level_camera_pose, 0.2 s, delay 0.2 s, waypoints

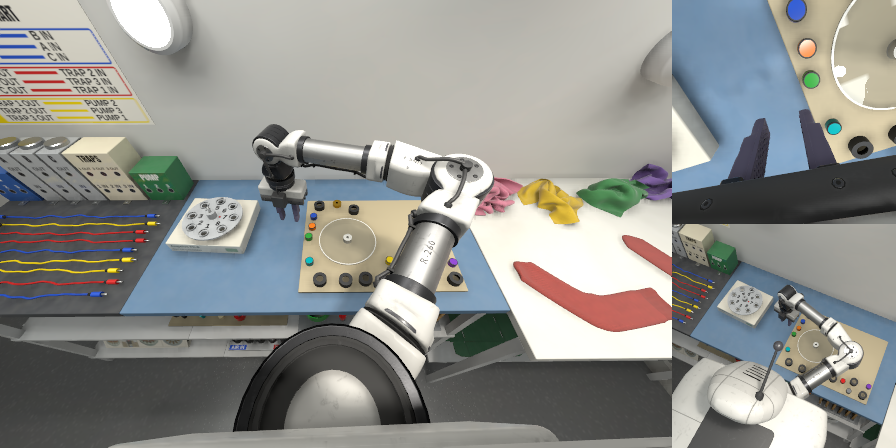R -133 479 434, 0 100 0, 99 0 -17, 31. Base. Head -2 50. Camera 600, 0 76 64, 100 0 0
R467620359500600500599500483031 B500500500 E500500

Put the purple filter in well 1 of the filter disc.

R493623354501600500599499483031
